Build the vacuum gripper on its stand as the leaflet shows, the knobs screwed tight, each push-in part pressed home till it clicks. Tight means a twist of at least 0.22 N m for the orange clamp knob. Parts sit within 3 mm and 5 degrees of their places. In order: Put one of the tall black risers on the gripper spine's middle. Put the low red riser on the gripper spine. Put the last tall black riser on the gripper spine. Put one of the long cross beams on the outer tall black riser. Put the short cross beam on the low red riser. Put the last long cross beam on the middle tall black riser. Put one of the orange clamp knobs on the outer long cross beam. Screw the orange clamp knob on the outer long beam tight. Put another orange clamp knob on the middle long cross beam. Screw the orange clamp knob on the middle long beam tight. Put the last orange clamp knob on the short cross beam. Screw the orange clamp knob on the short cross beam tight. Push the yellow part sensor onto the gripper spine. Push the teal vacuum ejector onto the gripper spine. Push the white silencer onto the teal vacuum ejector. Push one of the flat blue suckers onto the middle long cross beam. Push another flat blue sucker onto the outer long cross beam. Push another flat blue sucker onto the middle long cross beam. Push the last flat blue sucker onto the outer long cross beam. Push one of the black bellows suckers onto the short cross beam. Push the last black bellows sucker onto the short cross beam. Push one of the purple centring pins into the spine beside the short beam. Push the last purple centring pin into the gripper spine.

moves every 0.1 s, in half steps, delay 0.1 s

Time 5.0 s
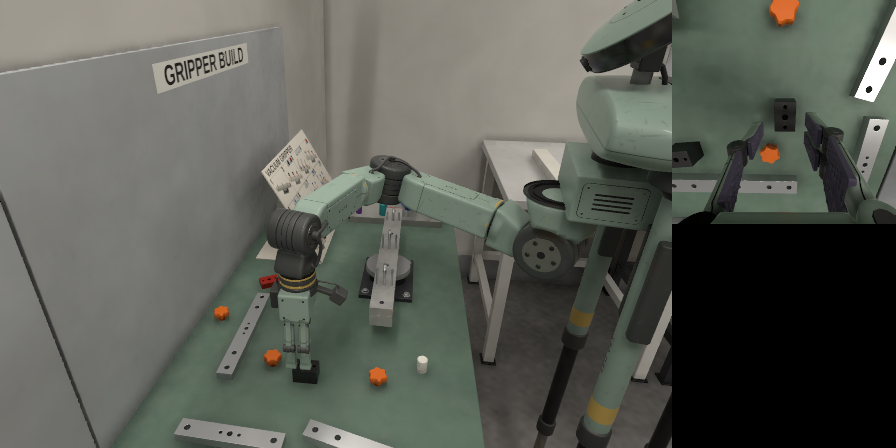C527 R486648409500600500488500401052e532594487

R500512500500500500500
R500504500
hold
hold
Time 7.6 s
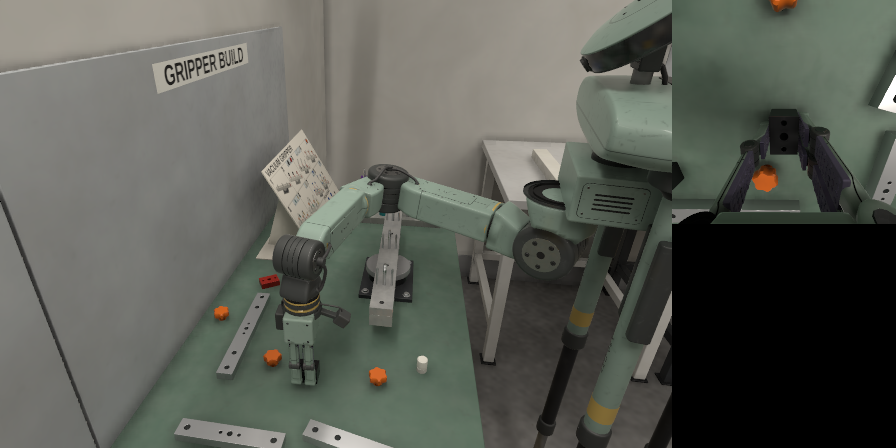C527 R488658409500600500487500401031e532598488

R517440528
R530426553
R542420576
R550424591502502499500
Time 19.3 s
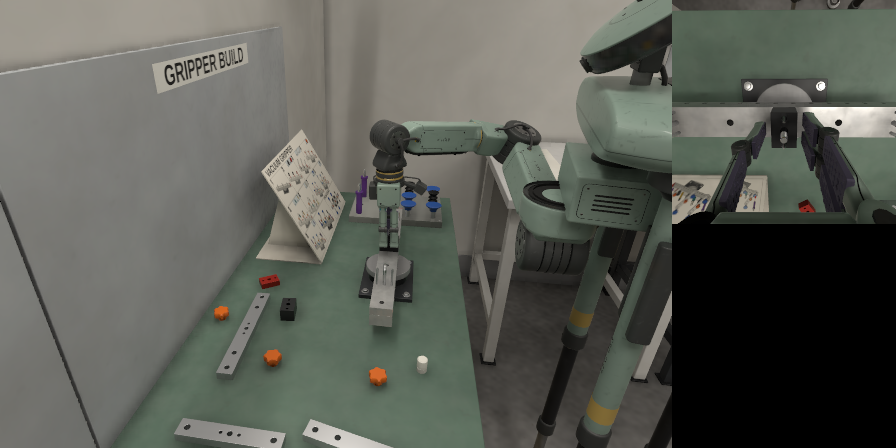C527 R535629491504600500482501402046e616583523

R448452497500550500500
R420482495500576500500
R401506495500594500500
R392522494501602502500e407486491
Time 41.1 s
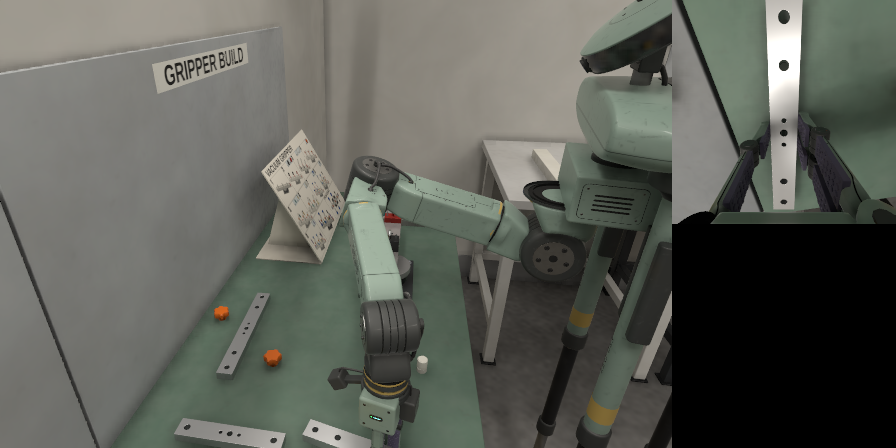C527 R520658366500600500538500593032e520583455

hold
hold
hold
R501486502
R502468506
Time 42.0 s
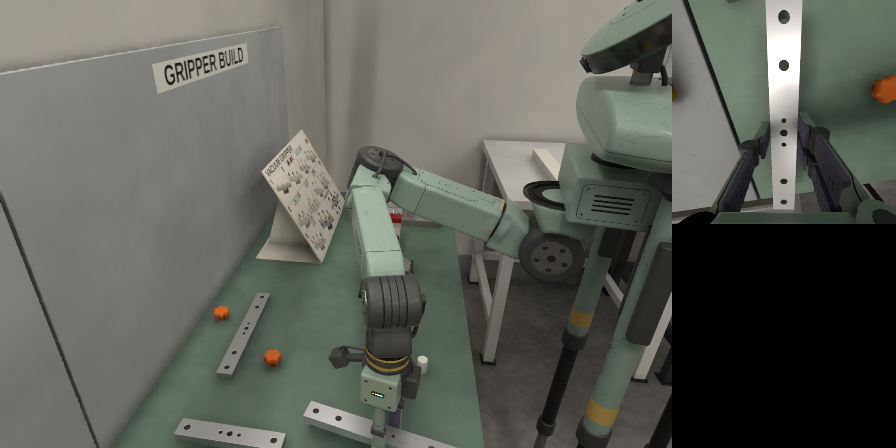C527 R521647372500600499536501593031e525577465

R510430605502492499500e552480598
R511438607502492499500e559488600
R510440611502492499500
R509444614502494499500
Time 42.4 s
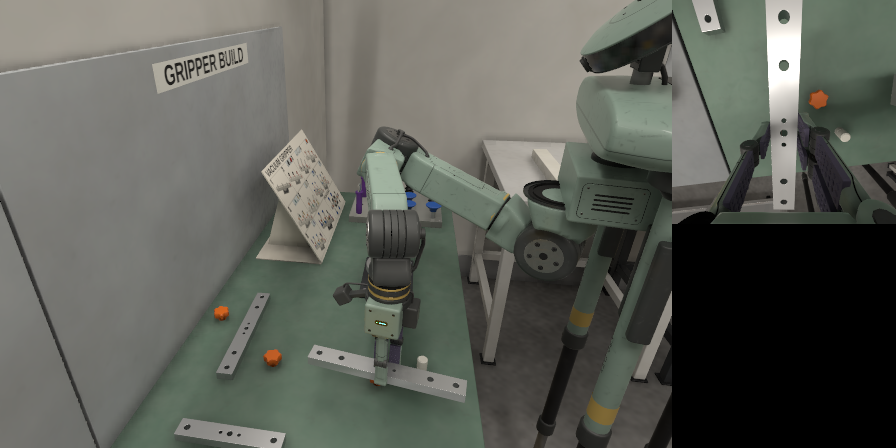C527 R523635391499600500532501595031e534575481

R510446611501492497500
R511448613501492497500
R510448616502492499500e580522582
R510450616502492499500e583520572
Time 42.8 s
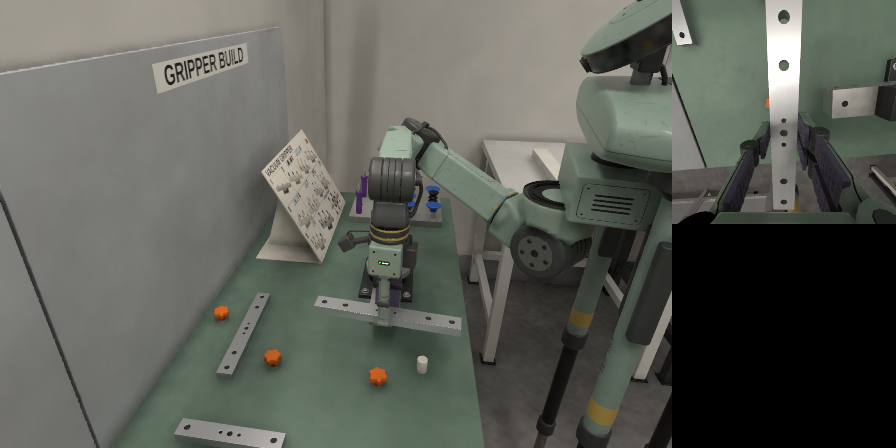C527 R525622417500600500526500597031e554577504

R510454617502492499500e602500565
R511460613502494499500e605494556
R509470603502494499500e603488544
R508484588500494500500e589496534
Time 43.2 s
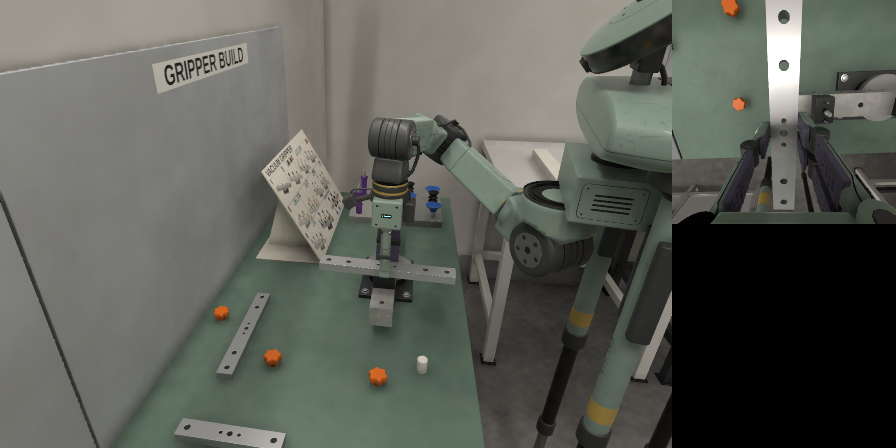C527 R527614437499600500521500598031e569577514

R504508564500496500500e562508524
R502526542e541508515
R500528519502498499500e527494505
R502520506e519484500
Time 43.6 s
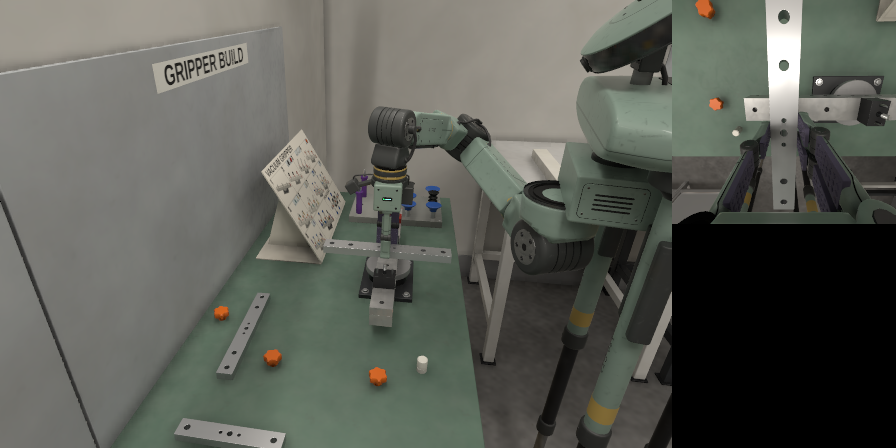C527 R529616452500600500518500598031e585578519

R500510500500500500500e510490498
hold
R500498500
hold
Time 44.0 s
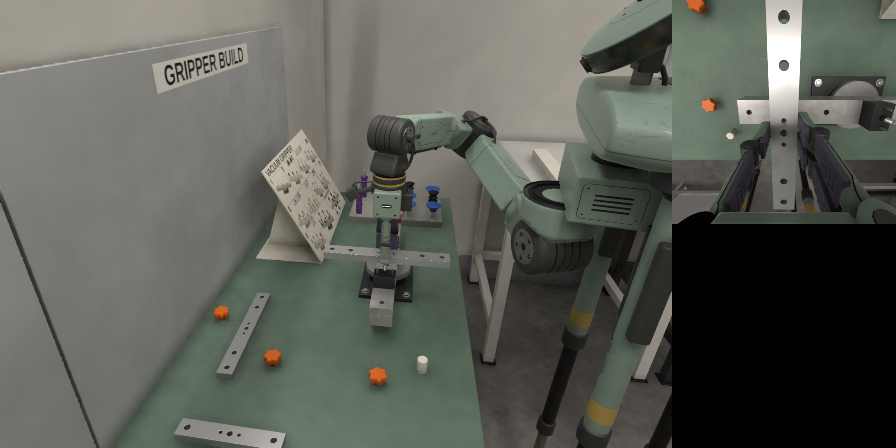C527 R529619452500600500517500598031e586576519

hold
hold
R500506500
R500516500
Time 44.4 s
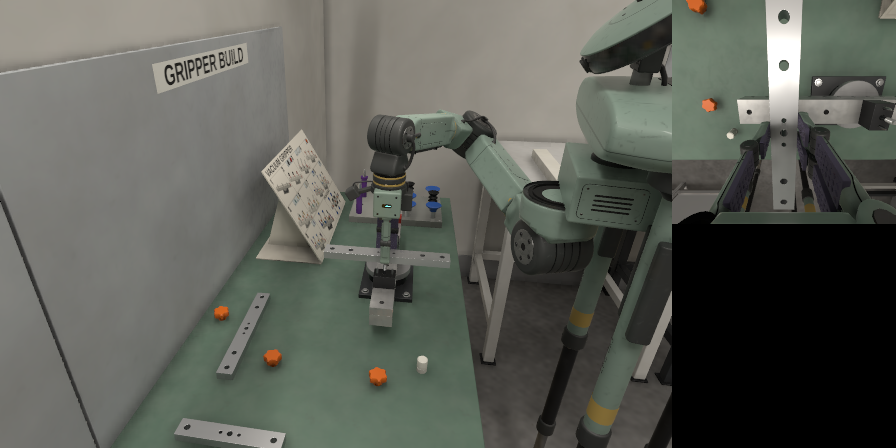C527 R529619452500600500518500598031e586577519

R500522500
R500522500
R500520500
R500522500
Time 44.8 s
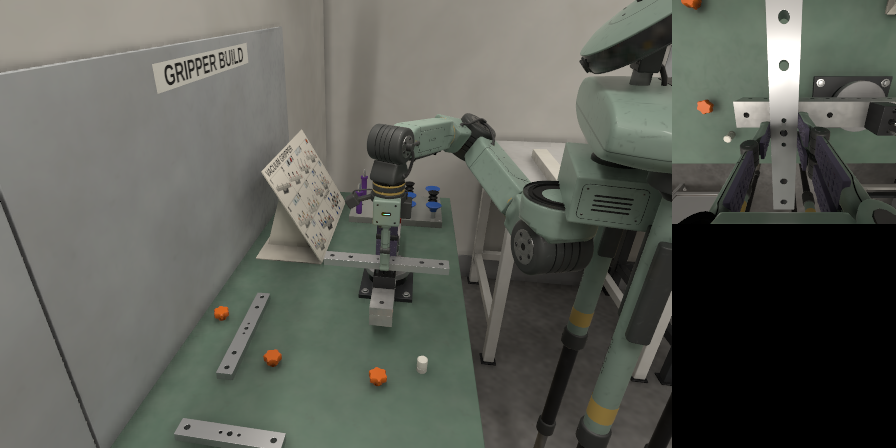C527 R529624452500600500518500598031e586579520

R502520499
R502516499
hold
hold
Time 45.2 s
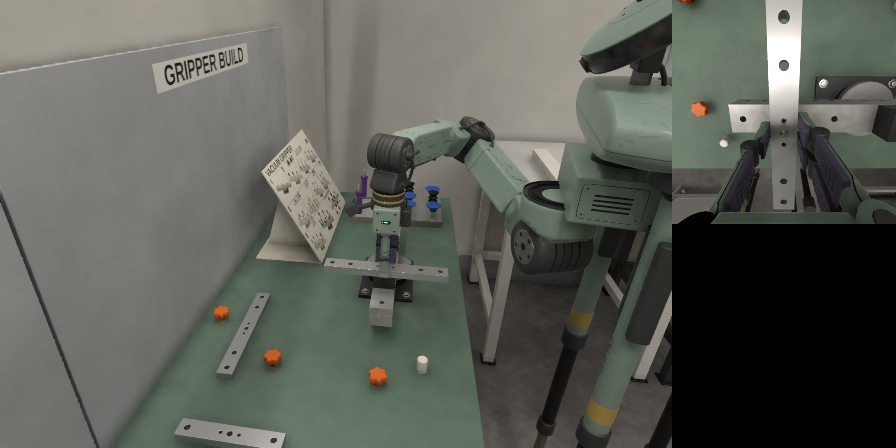C527 R529627452500600500518500598031e586580520

R500502500500500500514
hold
hold
hold
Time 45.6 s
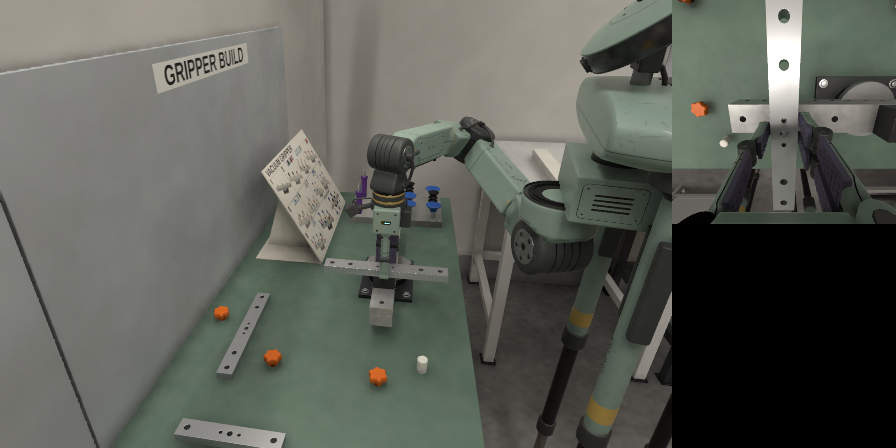C527 R529627452500600500518500598040e586580520

hold
hold
R500498500
R500484500
R499466498
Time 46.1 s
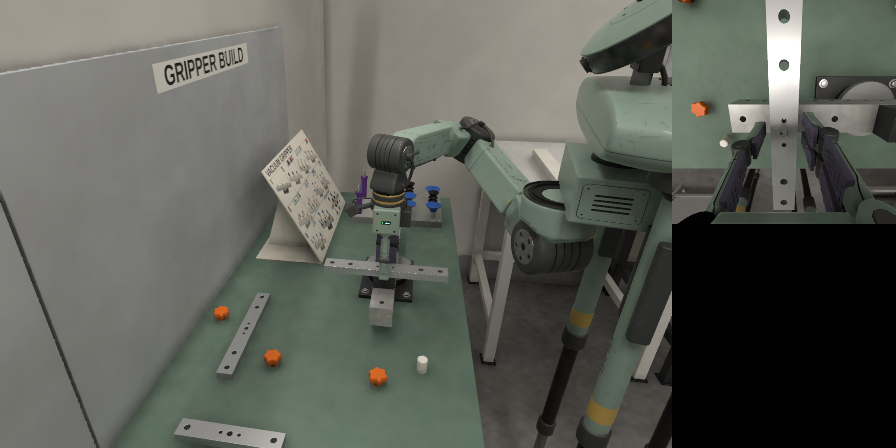C527 R529627452500600500518500598046e586580520

R492450490
R481444477500500500506
R455462452
R434488428
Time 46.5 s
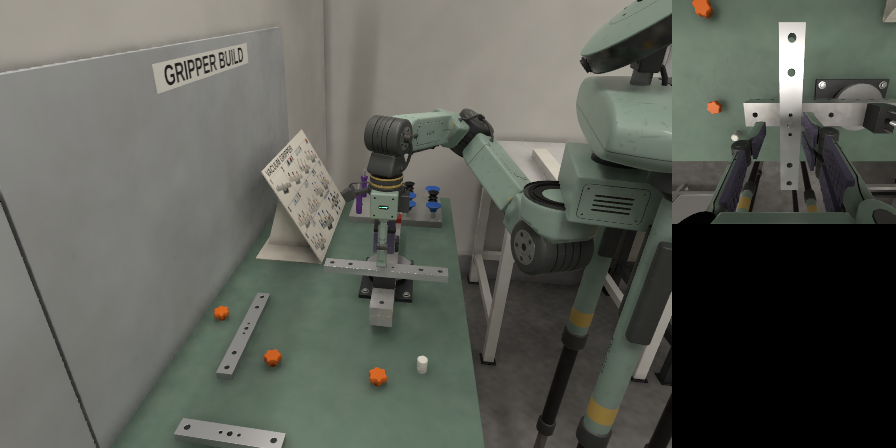C527 R525616447499600500518500598050e580573516

R419512410
R415524407e383494436
R415532405e374528435
R414536403e381536428
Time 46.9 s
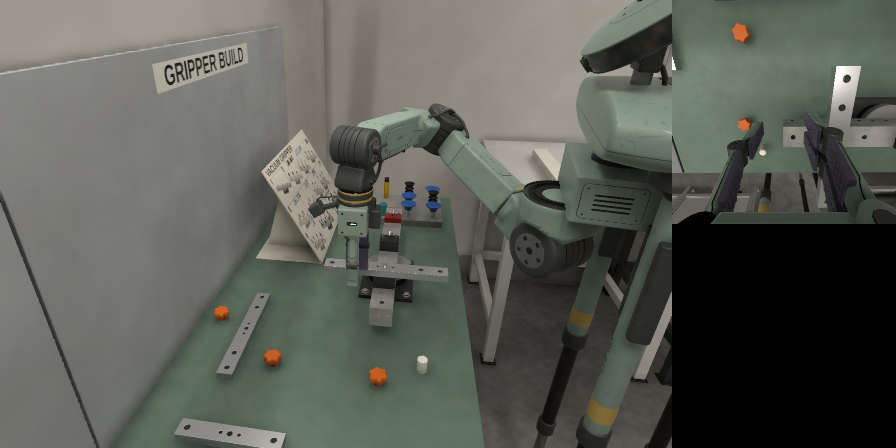C527 R510619431500600500518500598052e563569507

R415536405
R415534405
R415534405
R415536407
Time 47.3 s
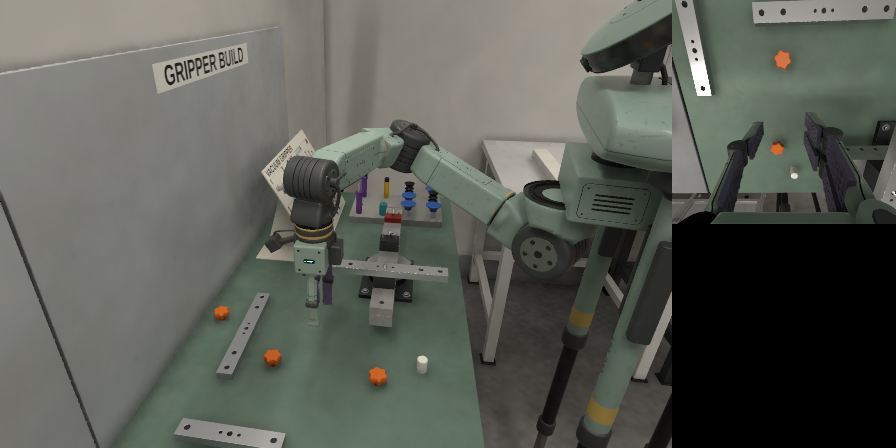C527 R490627409501600500518499598052e537575485

R415538407
R415540407
R415544407
R419548410
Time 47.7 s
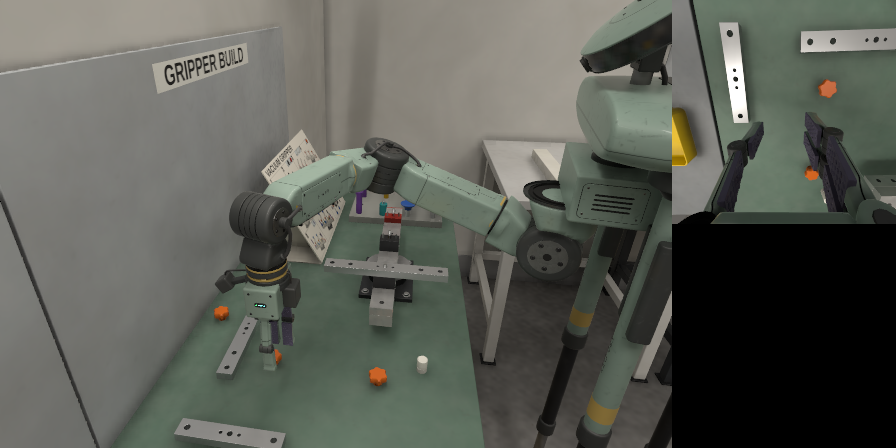C527 R475634392501600500518500598052e527578470

R428552420
R440554433
R455558452499498503500
R473556472
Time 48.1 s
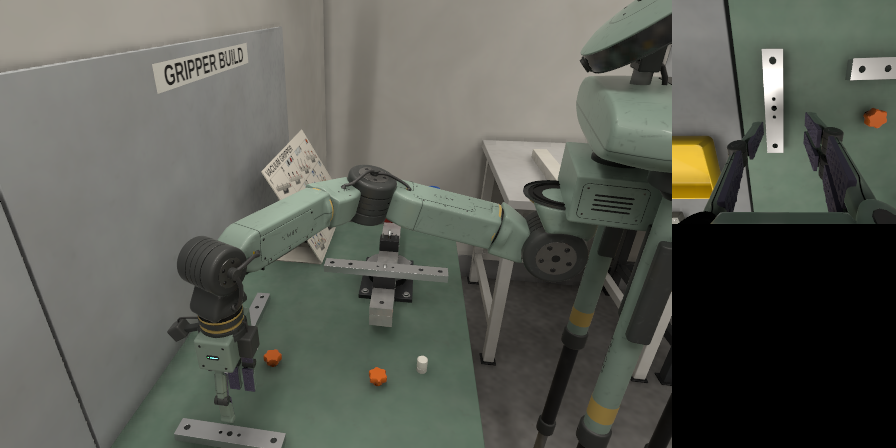C527 R461644377501600500518500598052e519586448

R486544490
R494530496
R498516501
R501506502
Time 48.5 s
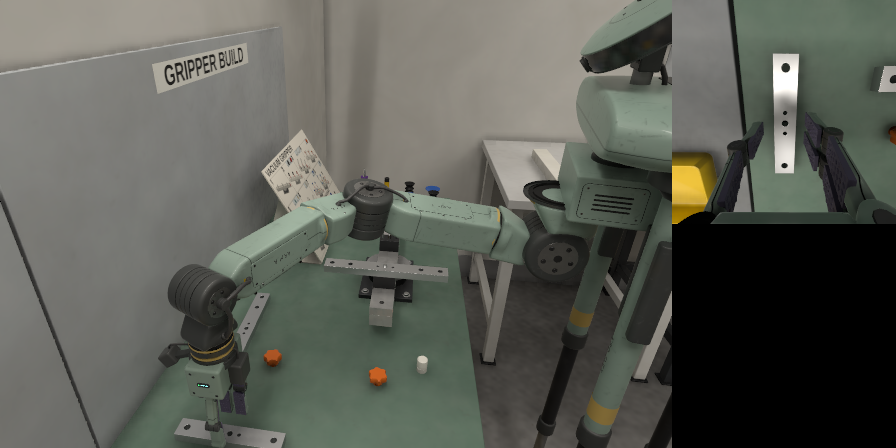C527 R459652374500600500517500599052e517591443

hold
hold
hold
R501516502
R501530504
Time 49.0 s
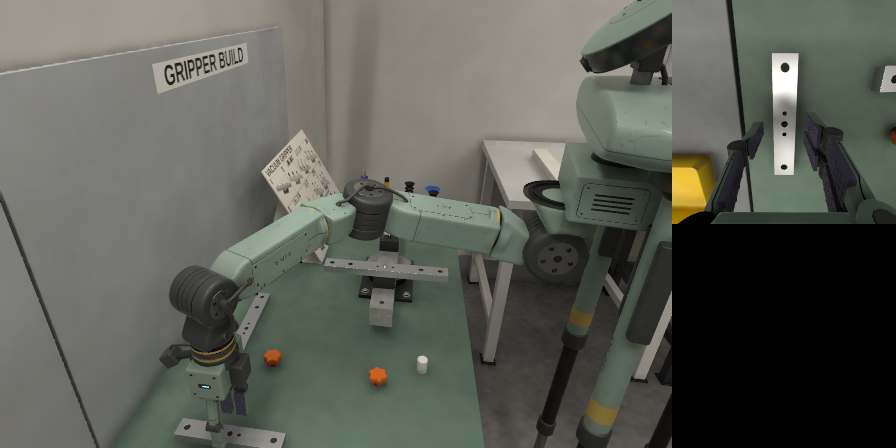C527 R459653375500600500517500599052e517591444

R501534502
R500524500500502500500
R502514499
hold
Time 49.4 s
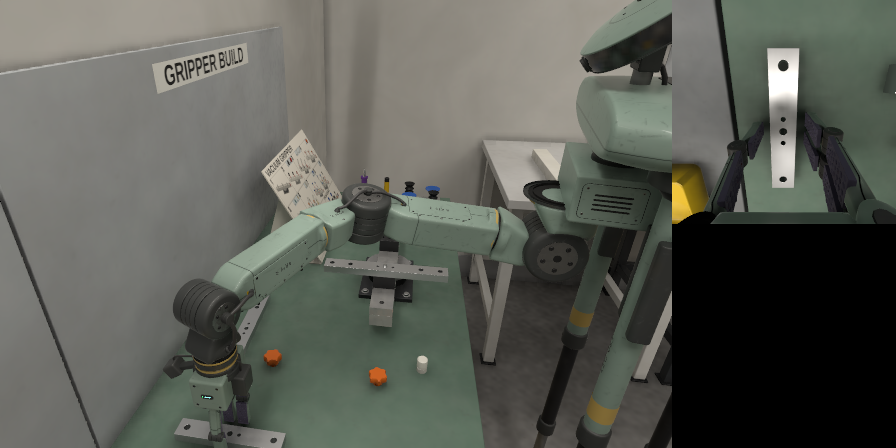C527 R459658375500600500518500598052e517594445

hold
R500500500500500500468
hold
hold
hold
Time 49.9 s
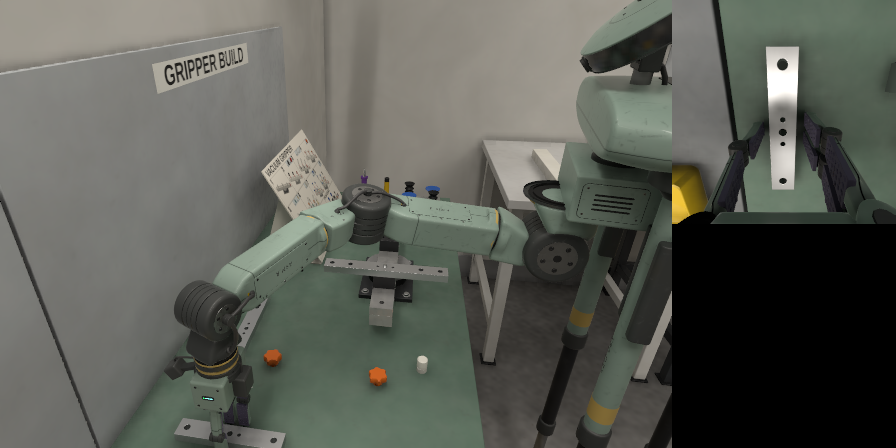C527 R459659375500600500518500598047e517594445

hold
hold
hold
hold
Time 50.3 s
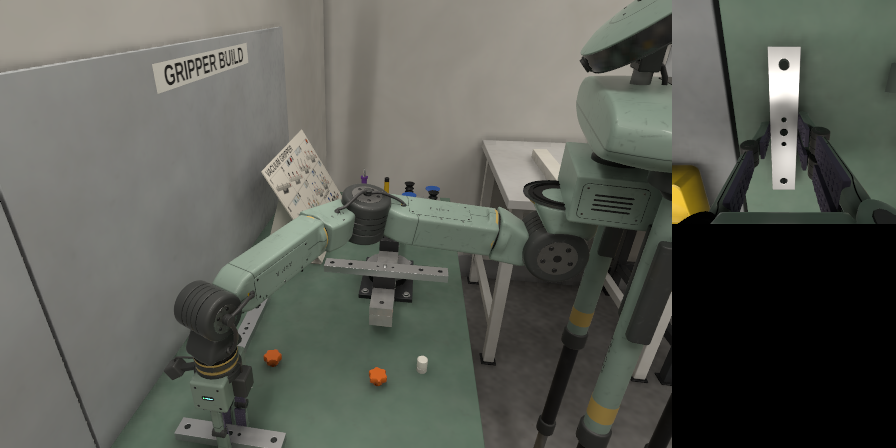C527 R459658375500600500518500598032e517594445

hold
hold
R500482500
R501460502
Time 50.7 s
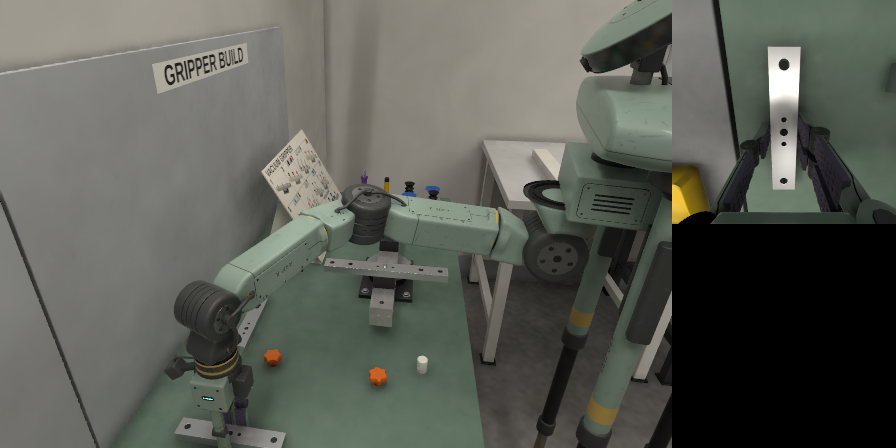C527 R459658375500600500518500598031e517594445

R507426512
R515404529
R529398557
R544412582
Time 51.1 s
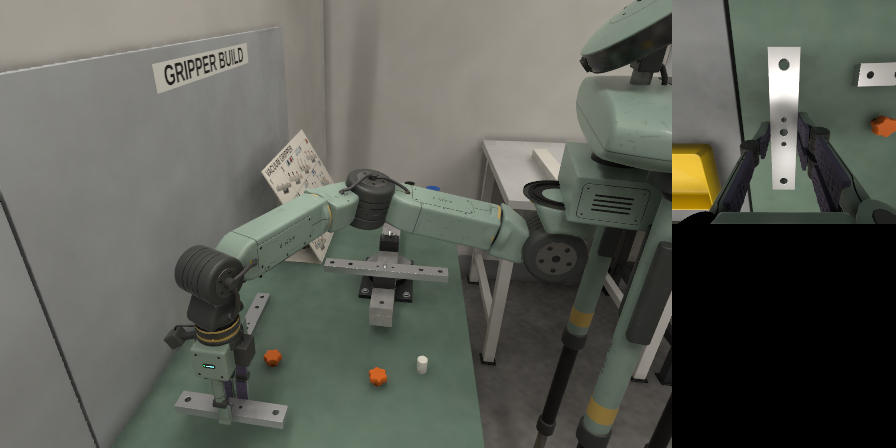C527 R462641381499600500518500598031e519584451

R554430602e536466606
R559444611e544472610
R561458616
R564466617
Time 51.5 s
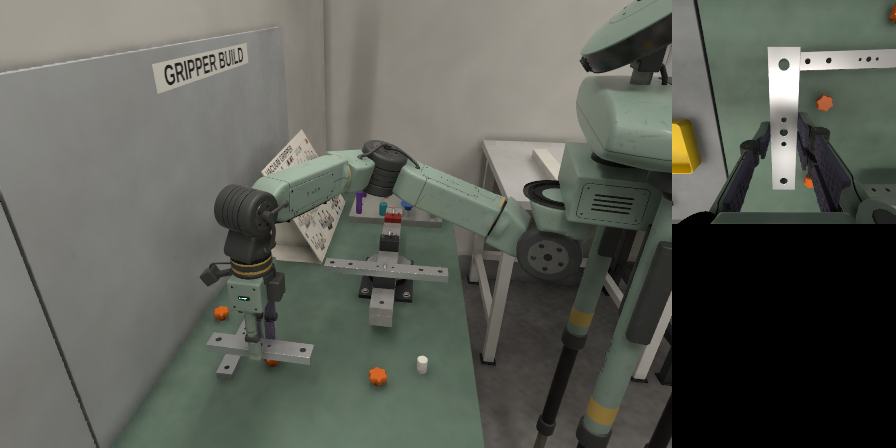C527 R472630399499600500518501598031e526579468

R565470621
R564474619
R564474619
R562476618
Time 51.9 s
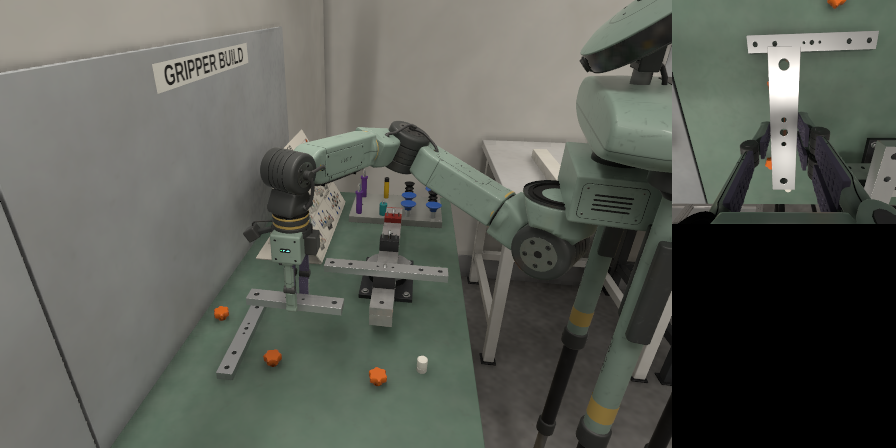C527 R487623426499600500518501598031e545574495

R562474620
R565476621e597508575
R564476617e597514567
R565476621
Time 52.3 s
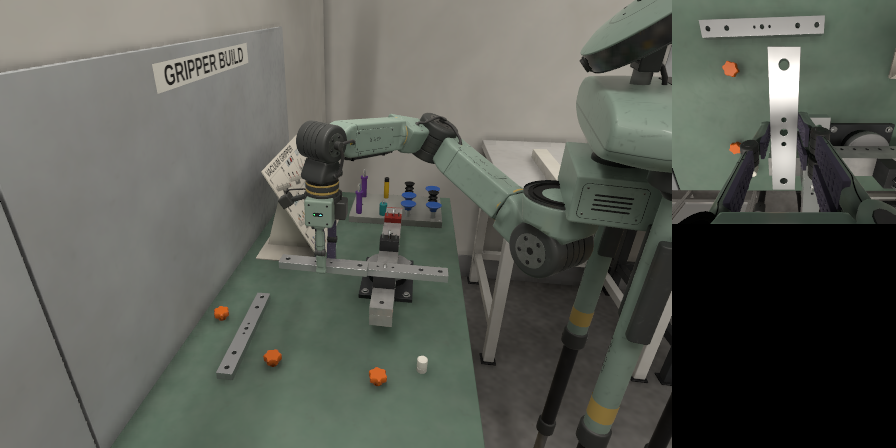C527 R498619447499600500518500598031e560575507

R565474621
R564474617
R562474618e614488527
R563474622e615486518
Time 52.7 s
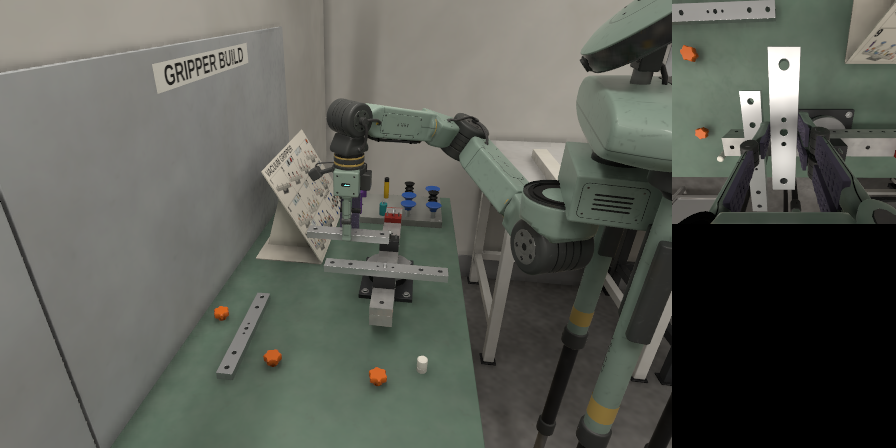C527 R511614472499600500518500598031e582578518

R564474617e608488510
R561476616e603486501
R563478622e597490497
R565482621e586502497
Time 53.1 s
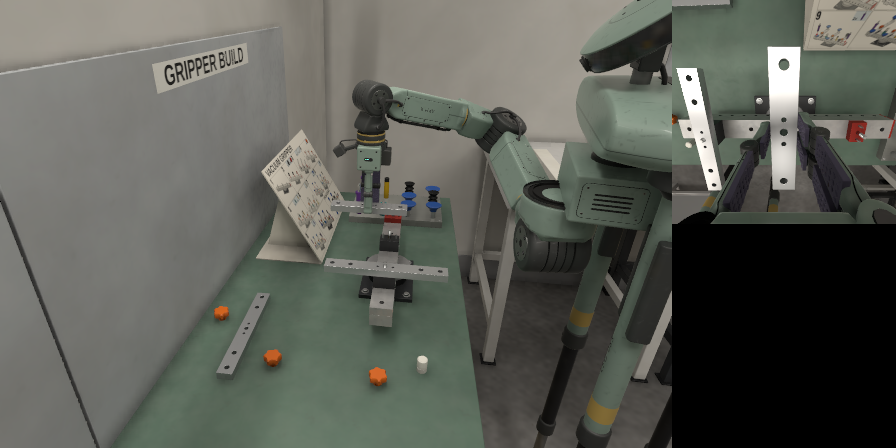C527 R524609496500600500517500598031e605575521

R563490615e581496490
R564502617e574498488
R557522605e563512492
R547542589502500499500e552506490
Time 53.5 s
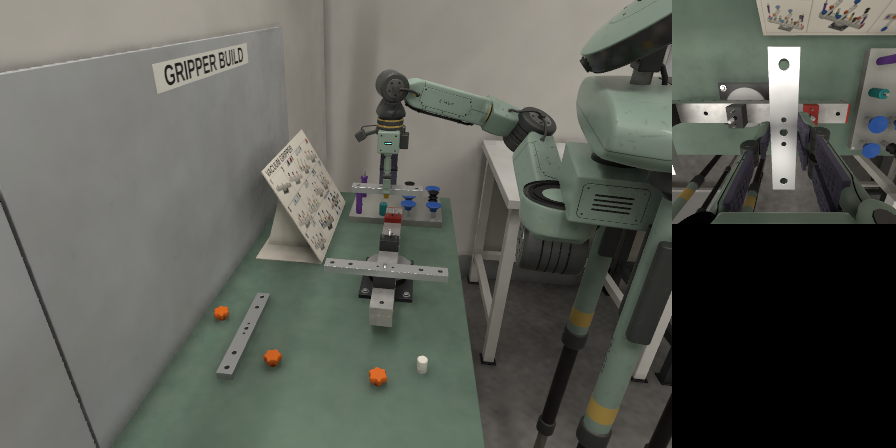C527 R537608520500600499518501598031e622575519

R529558557e538506493
R515560531e523512498
R503546509
R501532502
